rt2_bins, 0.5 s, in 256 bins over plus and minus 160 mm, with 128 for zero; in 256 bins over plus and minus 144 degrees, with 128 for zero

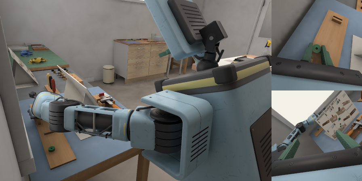R 368 -72 418, 40 84 -37, 78 -52 -34, 110. L 799 423 27, 73 11 -67, 15 -99 0, 24. Base. Camera -167 576 567, 68 -62 -39, -65 -76 7

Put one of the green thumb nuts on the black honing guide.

0 128 128 128 128 128 128 0 128 122 172 128 128 128 255 128 128 128
